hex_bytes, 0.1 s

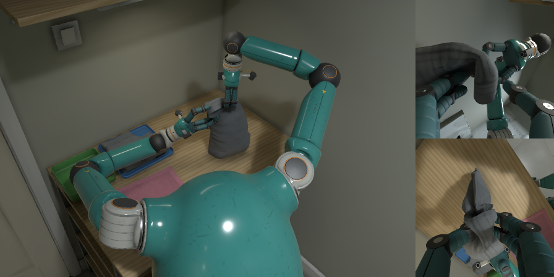R 107 740 1003, 1 100 0, 4 0 -100, 2, tips 0 -9 143, 12 10 145, -12 10 145. L 45 770 986, 83 -53 18, -43 -81 -41, 54, tips 0 36 146, 12 -35 147, -12 -34 147. Base. Camera 1820, 3 67 74, 100 -4 0

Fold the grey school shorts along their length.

800800800800800800FFF8008008008008008008008008008027FE8067E680F7FA920800800800800800800800800800800800800
